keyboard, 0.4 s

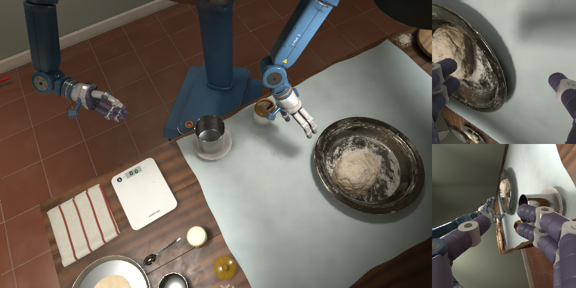R -329 740 487, 91 25 -33, -25 97 3, 28, tips 0 -23 145, 12 22 146, -12 22 146. L 230 855 486, 45 86 -25, -49 47 74, 100, tips 0 59 146, 12 -58 147, -12 -58 147. Camera 997, -5 90 44, 100 5 0

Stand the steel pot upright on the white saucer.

L> a18 r1 w31 i7 e14 l4
